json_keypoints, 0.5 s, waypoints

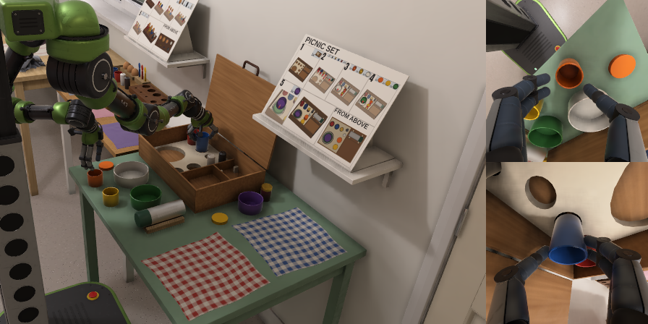R 684 228 92, 27 37 -89, -87 49 -6, 49, tips 0 -33 145, 12 33 146, -12 34 147. L 208 186 99, 0 0 -100, 70 71 0, 50, tips 0 34 145, 12 -33 146, -12 -33 146. Base. Camera -219 -1369 1027, 50 71 -49, 84 -53 9
{"right": {"points": [651.9, 184.1, 199.4, 714.2, 211.1, 94.6, 653.9, 244.8, 90.3], "thumb": [0.0, -33.2, 145.0], "index": [11.5, 32.6, 146.5], "middle": [-11.5, 33.8, 146.5]}, "left": {"points": [208.8, 186.8, 219.3, 232.9, 211.1, 99.1, 183.8, 161.7, 99.5], "thumb": [0.0, 33.6, 145.2], "index": [11.5, -33.2, 146.3], "middle": [-11.5, -33.1, 146.3]}, "base": [0.0, 0.0, 0.000]}

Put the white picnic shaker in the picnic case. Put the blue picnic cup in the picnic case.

{"right": {"points": [651.9, 184.4, 185.9, 707.7, 215.1, 80.7, 660.4, 241.6, 77.3], "thumb": [0.0, -22.4, 142.5], "index": [11.5, 23.5, 145.1], "middle": [-11.5, 24.8, 145.3]}, "left": {"points": [208.8, 186.8, 219.2, 233.0, 211.3, 99.1, 183.8, 161.7, 99.4], "thumb": [0.0, 33.7, 145.2], "index": [11.5, -33.3, 146.3], "middle": [-11.5, -33.3, 146.3]}, "base": [-0.1, 0.1, 0.000]}
